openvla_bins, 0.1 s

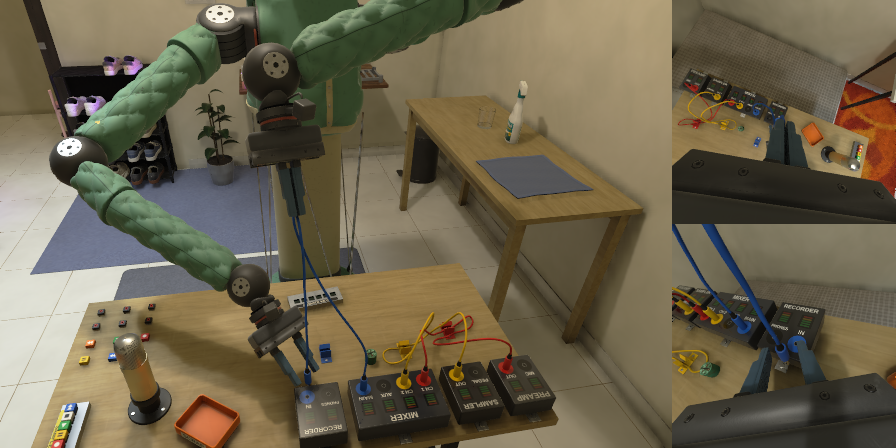R -63 295 890, 56 82 -14, -73 41 -54, 36. L -62 -24 696, 17 98 6, -94 18 -28, 3. Base. Camera 817, 1 -83 -56

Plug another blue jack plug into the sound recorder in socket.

128 128 128 128 128 128 84 128 128 128 128 128 128 0 128 128 128
